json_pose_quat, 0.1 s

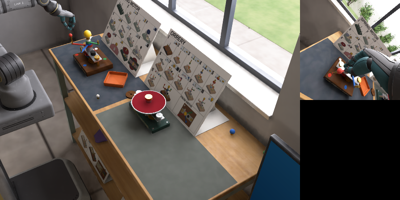R 415 310 192, 0 0 -100, 100 -4 0, 0, tips 13 35 104, 20 42 105, 4 41 105. Base. Camera 1 -1200 1043, 38 64 -66, 86 -51 0
{"arm": {"position": [0.415, 0.310, 0.192], "rotation": [0.001, -0.722, -0.692, -0.001], "gripper": 0.000, "thumb": [0.013, 0.035, 0.104], "index": [0.020, 0.042, 0.105], "middle": [0.004, 0.041, 0.105]}, "base": [0.000, 0.000, 0.000]}

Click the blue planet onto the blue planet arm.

{"arm": {"thumb": [0.013, 0.038, 0.103], "index": [0.019, 0.040, 0.105], "middle": [0.004, 0.040, 0.105]}, "base": [0.000, -0.002, 0.000]}
